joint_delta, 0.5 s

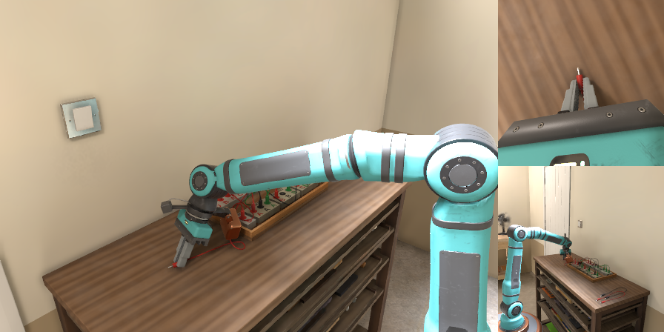R joints -33 3 107 27 58 111, 574 434 16, 0 45 -89, 100 0 -1, 11. Base. Camera -187 695 632, 77 -48 -41, -54 -84 -1

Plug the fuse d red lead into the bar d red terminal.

R497525397356640543489 B500500500
